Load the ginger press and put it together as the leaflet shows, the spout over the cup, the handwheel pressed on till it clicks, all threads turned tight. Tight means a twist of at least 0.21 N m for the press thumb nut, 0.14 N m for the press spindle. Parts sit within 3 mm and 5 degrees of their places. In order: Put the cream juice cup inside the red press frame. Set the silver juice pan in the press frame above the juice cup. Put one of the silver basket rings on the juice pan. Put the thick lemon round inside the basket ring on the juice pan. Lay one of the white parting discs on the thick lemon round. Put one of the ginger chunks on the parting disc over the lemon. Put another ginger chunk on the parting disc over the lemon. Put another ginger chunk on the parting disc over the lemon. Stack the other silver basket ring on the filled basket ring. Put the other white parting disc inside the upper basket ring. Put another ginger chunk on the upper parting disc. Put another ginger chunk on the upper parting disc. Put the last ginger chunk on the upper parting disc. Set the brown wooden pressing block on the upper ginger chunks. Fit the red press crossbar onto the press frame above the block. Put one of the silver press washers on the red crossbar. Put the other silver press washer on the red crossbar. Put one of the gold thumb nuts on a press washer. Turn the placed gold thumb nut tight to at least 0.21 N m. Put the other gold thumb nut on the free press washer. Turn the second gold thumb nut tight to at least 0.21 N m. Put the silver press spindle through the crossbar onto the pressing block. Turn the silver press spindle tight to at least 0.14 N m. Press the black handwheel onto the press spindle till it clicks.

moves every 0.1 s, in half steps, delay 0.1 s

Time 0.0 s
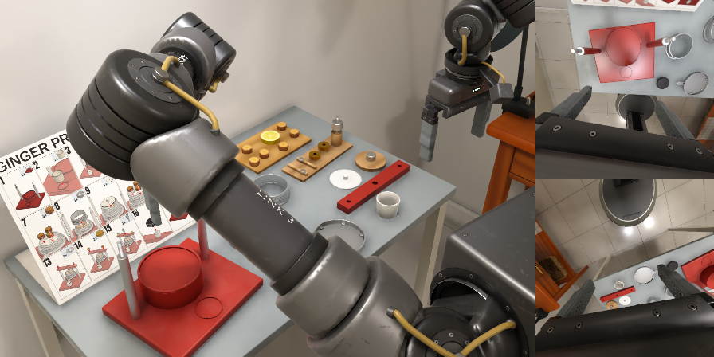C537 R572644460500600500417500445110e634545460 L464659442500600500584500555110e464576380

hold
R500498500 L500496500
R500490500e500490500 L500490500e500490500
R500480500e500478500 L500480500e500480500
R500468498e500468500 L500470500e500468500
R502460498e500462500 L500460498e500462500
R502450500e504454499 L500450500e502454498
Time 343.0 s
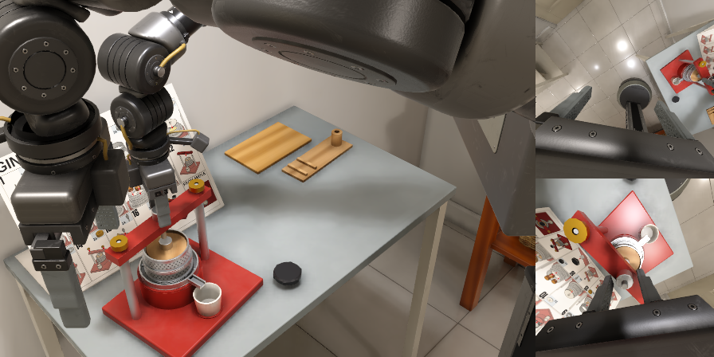C537 R448674456500600500543500410042e485582497 L458598349500600500502500600110e508517314

R500472500e496472501
R510452502500496500500e496446511
R530440503500488500500e498432524
R561450508500476500500e504446545
R589474513500466498500e511470557 Le500500498
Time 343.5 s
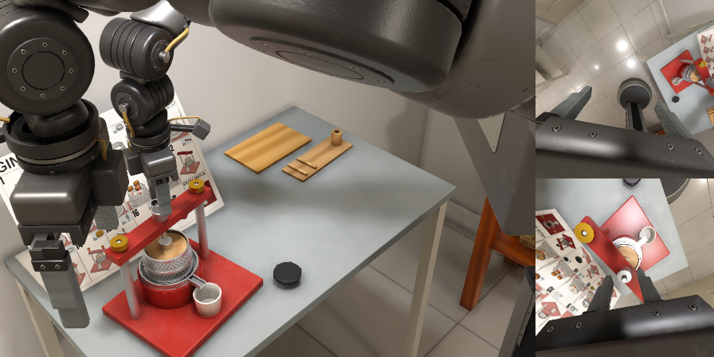C537 R450667456499600500545501411042e485573499 L457599349500600500502500600110e508517314

R607502516500460498534e511494555
R611518517498460498500e514506551
R609532516498460498500
R607544514500458498500
R601556513500458500500
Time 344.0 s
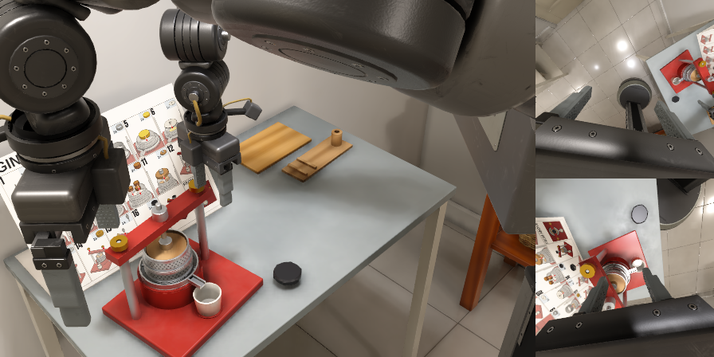C537 R474666459500600500571500429068e488571512 L458598349500600500502500600110e508517314

R595564512500458500500
R587574513500460500500
R577584511500460498500e510568500
R563594509500460498500e513574498
R548602506500458500500e515576494
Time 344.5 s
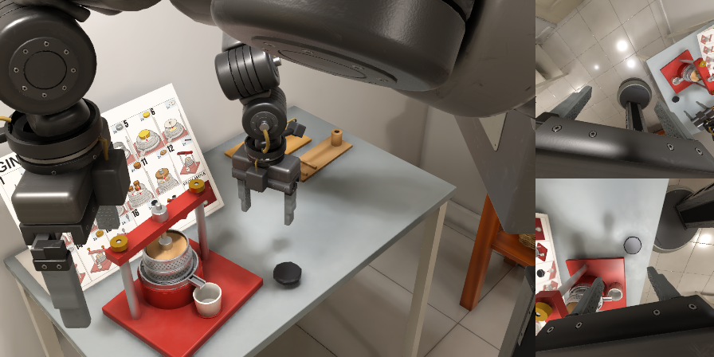C537 R497683462500600500591500458076e490585515 L458598349500600500502500600110e508517314

R534602504500460500500e517574493
R520594503500466500500e519566493
R510578502500476500500e515552492
R504556501
R500532500
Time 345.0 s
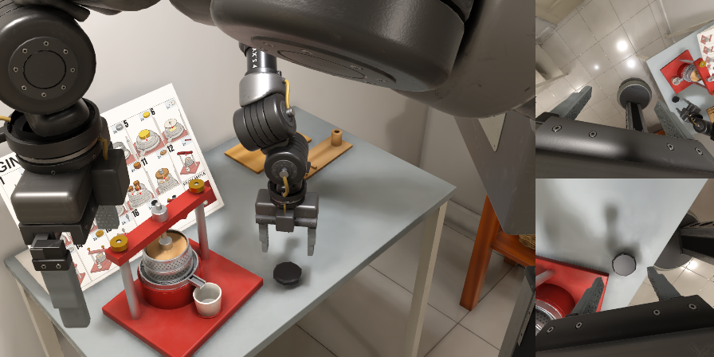C537 R504706463500600500599500487076e494602513 L458598349500600500502500600110e508517314

hold
R500502500
hold
hold
R498516500
R496532499
